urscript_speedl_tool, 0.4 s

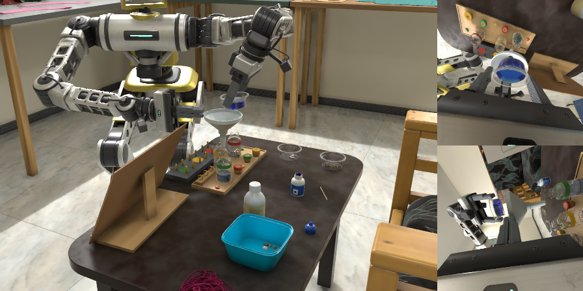R -55 393 1143, 96 -3 -29, 3 100 0, 0. L 36 342 1110, -36 92 15, -38 0 -93, 72. Base. Camera 586, 0 39 92, 100 1 0

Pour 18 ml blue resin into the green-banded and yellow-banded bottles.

speedl(in_tool([-0.062, 0.002, -0.039, -0.01, -0.51, 0.01]), a=5) # right
rq_move(254) # right
speedl(in_tool([-0.048, -0.092, 0.023, 0.00, -0.02, -0.02]), a=5) # left
rq_move(97) # left
set_base([0.000, 0.000, 0.000])
